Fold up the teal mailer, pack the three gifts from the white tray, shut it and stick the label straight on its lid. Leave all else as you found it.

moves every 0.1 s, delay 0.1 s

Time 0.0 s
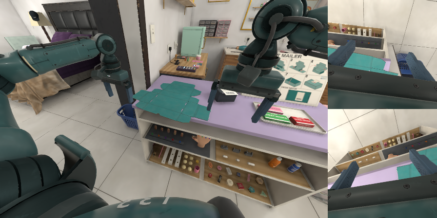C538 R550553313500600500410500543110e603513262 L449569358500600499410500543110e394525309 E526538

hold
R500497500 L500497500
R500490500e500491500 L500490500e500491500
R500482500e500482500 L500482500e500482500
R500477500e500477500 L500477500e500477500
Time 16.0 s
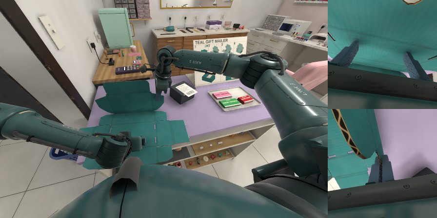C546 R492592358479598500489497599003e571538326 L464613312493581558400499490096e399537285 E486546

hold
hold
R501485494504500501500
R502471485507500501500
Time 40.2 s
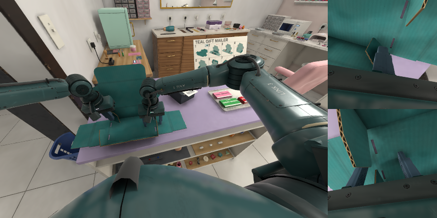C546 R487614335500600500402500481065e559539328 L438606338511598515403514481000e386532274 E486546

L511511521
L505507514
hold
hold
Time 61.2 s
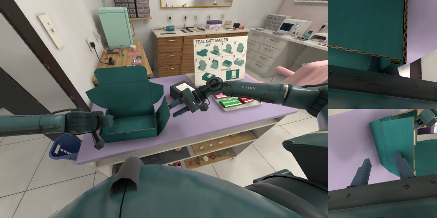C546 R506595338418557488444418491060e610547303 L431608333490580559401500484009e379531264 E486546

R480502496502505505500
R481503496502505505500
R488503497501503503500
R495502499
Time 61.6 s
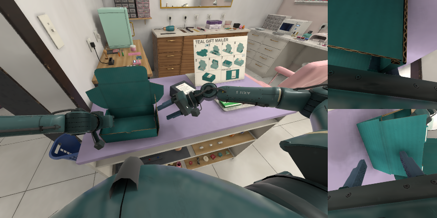C546 R499596336415552494449414492072e609549304 L431608333490580560401499485009e379531264 E486546

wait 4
R500501500
hold
R500501500
R500501500
hold
hold
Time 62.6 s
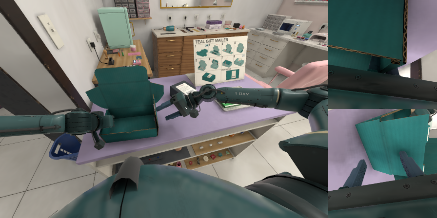C546 R498596336414551495449414492072e609550304 L431608333490580560401499484009e379531265 E486546

hold
R490500502504505495492
R480499503507509490488
R479498501509508486500
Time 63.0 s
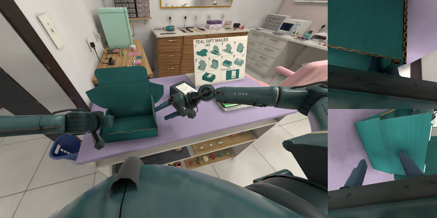C546 R495596337417556501445417492065e608548305 L431608333490580560401499484009e379531265 E486546

R486500501508506483500e474461522
R489501502508506482500
R489502502508505481496
R489503502509505481500
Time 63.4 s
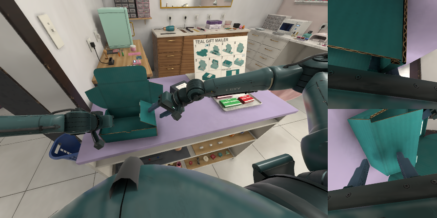C546 R489596337436575517423437488055e594532316 L431608333489580560401499484009e379531264 E486546

R490503502509504481500
R490504502509504481500
R491505503510504481492
R495509504512504480500
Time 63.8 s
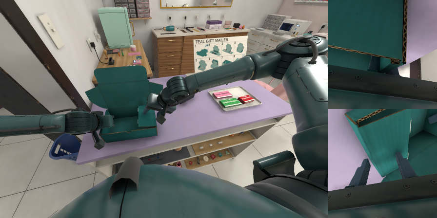C546 R485597338457585529410459486052e582527322 L431608333489580560401499484009e380531265 E486546

R499512505515504479489e449487509
R501515505515503482500
R501515505514501487500
R501517504512501491500
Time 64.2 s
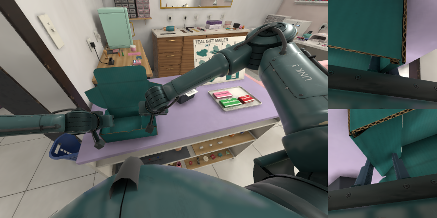C546 R486601341483585550402489485039e563522326 L431608333489580559402499483009e380531265 E486546

R501518503510501493490
R503517501505500496488
R503515499501500499490
R505512498499500499471
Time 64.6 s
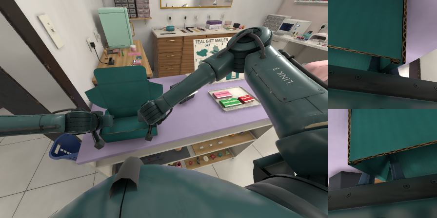C546 R487606342491579561401500485026e553525327 L430608333489580559401499483009e379531265 E486546

R506509498498500498500
R507508498498500495500
R508507499498500494500
R507506499498501494500
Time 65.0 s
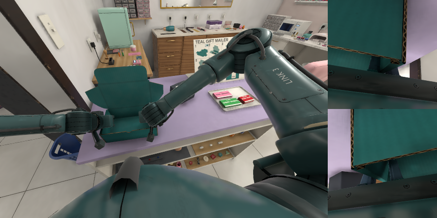C546 R488606342491579561401501484024e553524327 L431608333489580560401499483009e380531265 E486546

R507505500
R506505500
hold
hold
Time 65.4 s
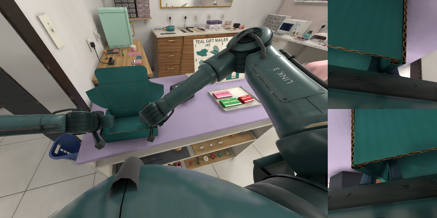C546 R488606341491579561401501484023e554524326 L431608333490580559401499484009e380531265 E486546

R505502500
R505499500
R504499500
R504499500
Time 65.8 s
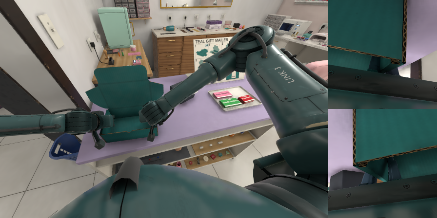C546 R489605341492579561401502484020e554523326 L431608333490580560401500484009e380531265 E486546

hold
hold
hold
hold
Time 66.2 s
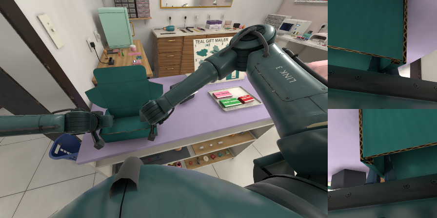C546 R489605341494580560401504485009e554523326 L431608333490580560401500484009e379531264 E486546

R500505500
R500510500
R500513500
R501516500
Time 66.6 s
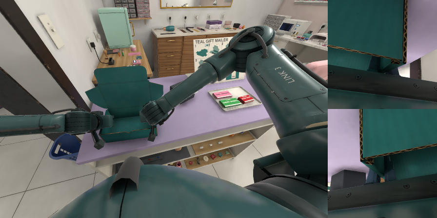C546 R489606342493579560401503484009e554524327 L430608333490580560401499484009e379531265 E486546

R501517500
hold
hold
hold
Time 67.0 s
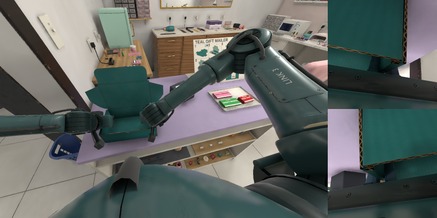C546 R489607342493579561401503485009e554525327 L431608333490580560401499484009e379531265 E486546

R501513500499501497510
R501514500499501496509
R501512501500501495500
R502512502501501495500
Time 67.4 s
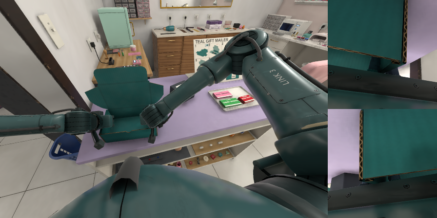C546 R490609341495580560401506485018e552526327 L431608333490580560401499484009e379531265 E486546

R502516502501501495500
R501518502501501496500
R501518502
hold
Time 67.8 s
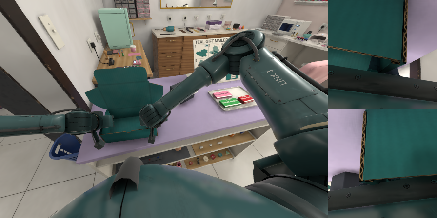C545 R490610341499581559402510484018e550526327 L430608333490580560401499484009e379531265 E486546

hold
hold
R498504503503501505500 L501500501500501499500
R496490502500501510510 L500500501500501499519
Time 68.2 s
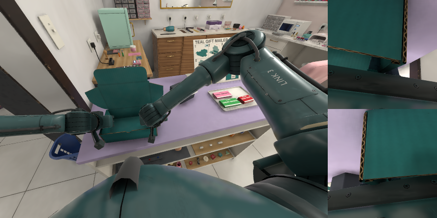C546 R490610341496582557402507484018e552526327 L431608333490580560401499484009e379531265 E486546

R499470497491502506500 L500500501
R503454488481501499500 L500497499498501499500
R505457485480501497500 L500482494490501499500e498487495
R508466488484503498500 L501465489481500498500e496485492
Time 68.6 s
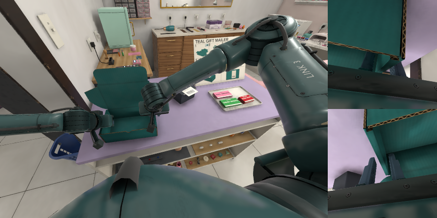C546 R490595337495592538401500486028e562516324 L431605331491583555401500485028e379529263 E486546

R515478491486512501500 L500459485479501497500
R521487493487524503500 L498460484481502497516
R526494495488532503500 L490465484488510500500
R530496496488535503540e524500494 L480468483495522503500
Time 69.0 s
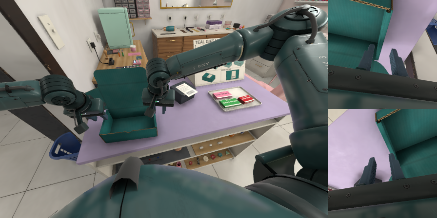C546 R499589334500598520402496517028e570515322 L429589325497595532400499491043e377522257 E486546

R530497496488535503540e528500492 L471471480499530504500
R530498497488534503540 L466470477499533504500
R534500503491529503500 L465471477499534505500
R540502509494522502500 L466472478500534505500
